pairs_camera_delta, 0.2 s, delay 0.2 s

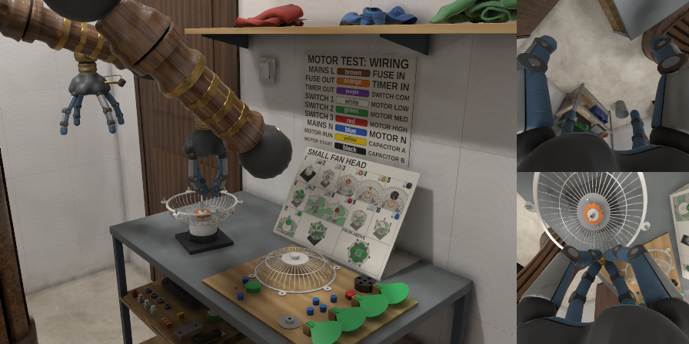R -141 50 1379, 2 96 27, 79 16 -60, 14, tips 0 -16 178, 17 0 175, 0 18 179, -18 0 175. L -569 -163 1662, 1 96 28, 77 17 -62, 195, tips 0 110 179, 110 0 179, 0 -110 179, -110 0 179. Base. Camera 634, -1 -96 -28

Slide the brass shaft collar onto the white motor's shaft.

R: position x=-29 y=-14 z=+60 rotation rx=+0.9 ry=-0.6 rz=-0.1 grip=-14 thumb thumb_x=+0 thumb_y=+7 thumb_z=-4 index index_x=-3 index_y=+0 index_z=-2 middle middle_x=+0 middle_y=-10 middle_z=-6 ring ring_x=+3 ring_y=+0 ring_z=-2 | L: position x=-1 y=+0 z=+1 rotation rx=+0.0 ry=+0.0 rz=-0.1 | base forward=+0 left=+0 turn_left=+0.0
